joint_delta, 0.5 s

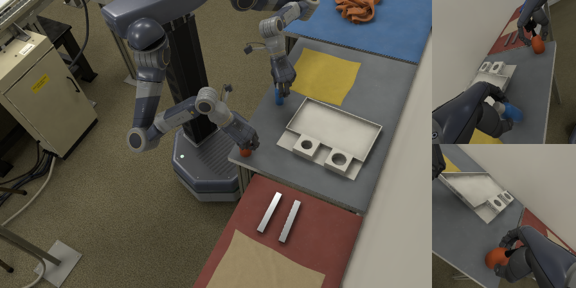R joints 57 44 -77 121 37 -86 21, 433 -137 59, 0 0 -100, 92 39 0, 34, tips 15 21 124, 24 70 125, 7 71 125, -9 40 60, -21 39 55. L joints 62 61 -94 136 39 -82 46, 360 118 71, 0 0 -100, -92 39 0, 30, tips 15 -24 124, 23 -69 125, 6 -69 125, -10 -40 59, -21 -40 53. Torso joints 503. Base. Camera 991 -594 1135, -48 29 -82, 66 74 -13

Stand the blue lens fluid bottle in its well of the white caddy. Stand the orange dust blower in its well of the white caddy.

R410589598487574441551485t500507499i500497499m500496499r499501497l500502498 L409565664470634433498485t501494499i499504499m500503499r500498497l500499499 B500500500
